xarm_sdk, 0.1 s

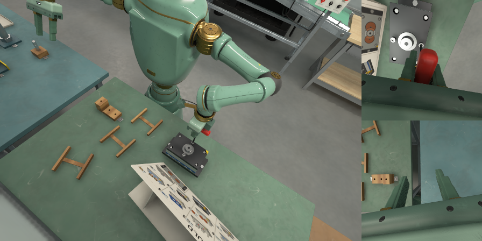R 464 -272 311, 46 8 -88, 18 -98 0, 51. L 393 411 182, 0 0 -100, -100 3 0, 20. Base. Camera 772 482 798, -52 -20 -83, -54 83 14
right.set_servo_cartesian([464.4, -272.3, 310.9, 180.0, -27.9, 10.4])
right.set_gripper_position(392)
left.set_servo_cartesian([393.3, 411.1, 182.1, -179.9, 0.0, -91.7])
left.set_gripper_position(151)
base.move(0.0, 0.0, 0.0)

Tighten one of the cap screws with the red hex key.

right.set_servo_cartesian([464.8, -272.3, 310.8, 180.0, -27.9, 10.4])
left.set_servo_cartesian([391.1, 411.9, 181.7, -180.3, -0.3, -118.7])
left.set_gripper_position(4)
